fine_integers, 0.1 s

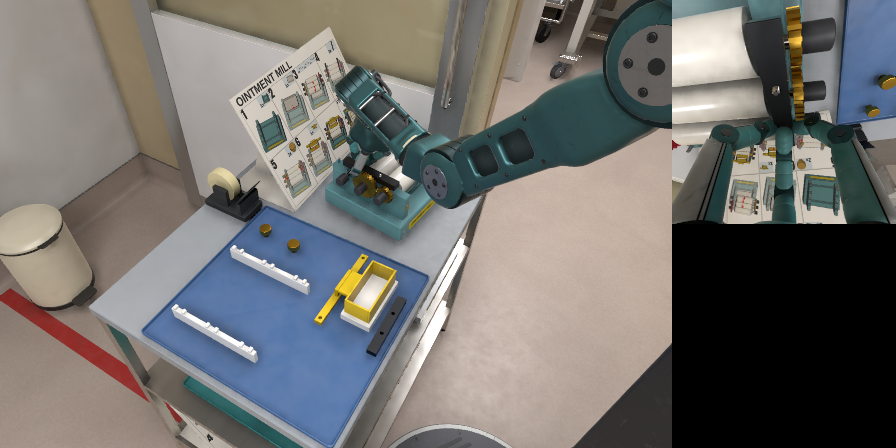R 615 34 146, 34 12 -93, 12 98 17, 12, tips 0 -17 151, 16 9 151, 6 -4 138. Base. Camera -151 412 825, 64 -27 -72, -39 -92 0
61506,3413,14554,2147,27915,2039,1151,0,-1674,15103,1575,909,15123,627,-362,13831,0,0,0

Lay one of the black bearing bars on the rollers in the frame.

61505,3411,14378,2142,27920,2031,0,0,227,14102,-925,-491,13523,642,-371,13853,-1,0,2
